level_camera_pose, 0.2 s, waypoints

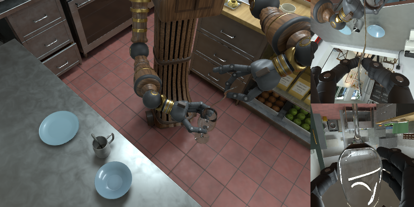R 210 823 479, 93 17 -34, 34 0 94, 64, tips 0 -44 145, 23 31 147, 0 37 147, -23 36 147. L 239 585 447, -71 70 -3, 34 30 -89, 0, tips 0 8 144, 23 -77 145, 0 -8 146, -23 -79 145. Camera 1041, 1 82 57, 100 -1 0
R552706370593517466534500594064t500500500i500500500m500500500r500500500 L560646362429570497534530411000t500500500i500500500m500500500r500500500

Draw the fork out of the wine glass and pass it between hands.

R541701360586517451550500587049t500514499i500493499m500493499r500493499 L560647362429570498531529410000t500480489m500531480
